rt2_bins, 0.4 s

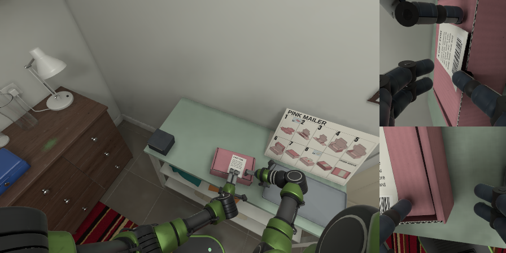R 441 -333 69, 26 14 -95, -40 -89 -24, 69, tips 0 -44 145, 12 42 146, -12 42 147. L 454 -222 93, 89 -35 -30, -28 11 -95, 20, tips 0 19 146, 12 -18 147, -12 -18 147. Base. Head 0 54. Camera 119 -16 987, 58 1 -82, 0 -100 -1

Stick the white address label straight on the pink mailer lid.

0 128 128 127 128 128 128 115 128 128 128 128 128 128 128 128 128 129 128 131 128 128 128 214 128 128 128 128 128 128 128 128 128 128 128 128 128 128
